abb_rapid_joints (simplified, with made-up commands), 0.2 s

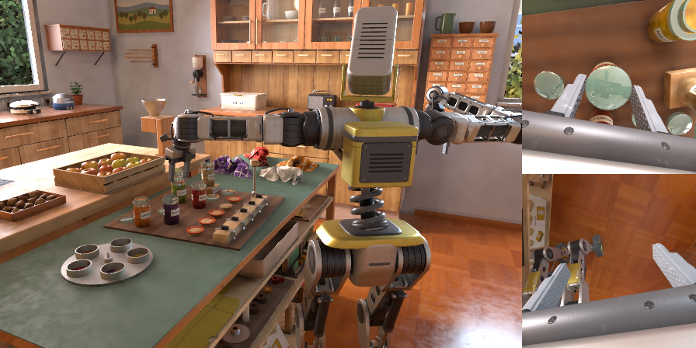R joints 9 87 11 128 -81 107 -140, 295 -360 228, 0 0 -100, 0 -100 0, 110. L joints 88 82 -96 77 83 -73 41, 425 588 114, 15 15 -98, 70 -71 0, 59. Torso joints 406. Base. Camera -1090 438 555, 95 -11 -28, -11 -99 1
T_ROB_R: MoveAbsJ [8.6,86.5,10.6,128.3,-80.6,107.2,-140.3], v10, fine, tool0;
T_ROB_R: g_MoveTo 110.0;
T_ROB_L: MoveAbsJ [87.8,82.0,-95.5,77.4,83.2,-73.1,41.5], v10, fine, tool0;
T_ROB_L: g_MoveTo 59.1;
Set_torso [405.7];
Set_base [0.0,0.0,0.0];

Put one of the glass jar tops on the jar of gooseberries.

T_ROB_R: MoveAbsJ [8.6,86.5,10.6,128.3,-80.6,107.3,-140.3], v10, fine, tool0;
T_ROB_L: MoveAbsJ [87.8,82.0,-95.6,77.4,83.1,-73.1,41.5], v10, fine, tool0;
T_ROB_L: g_MoveTo 77.2;
Set_base [-0.1,0.0,0.0];
